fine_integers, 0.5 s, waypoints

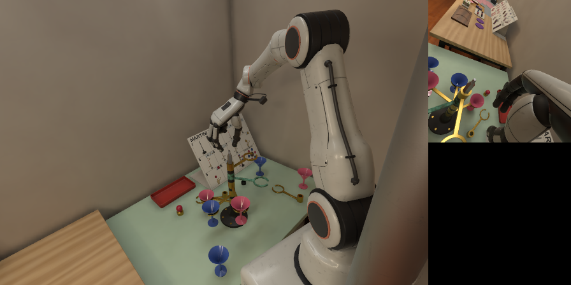R 604 -65 321, 3 -3 -100, 25 97 -2, 41, tips 21 35 177, 34 98 178, 9 98 178, -14 57 93, -30 56 85. Base. Camera -106 367 790, 78 -41 -48, -51 -86 -9
60381,-6509,32121,3932,30865,-402,4099,2148,3532,17668,3374,9768,17818,917,9756,17825,-1390,5709,9348,-2993,5552,8457,0,0,0

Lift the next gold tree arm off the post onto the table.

52539,-2465,37703,1258,31331,-712,4135,2138,3545,17668,3379,9793,17817,917,9751,17829,-1401,5736,9321,-2950,5558,8473,9,-12,-2
